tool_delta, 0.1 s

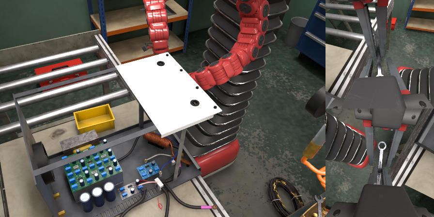R 53 806 957, 15 98 -12, -63 0 -78, 10. L 70 827 944, -59 64 49, 63 0 77, 34. Camera 916, 4 72 69, 100 -6 0

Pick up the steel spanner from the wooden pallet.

R500500500500500500490 L500500500500500500466
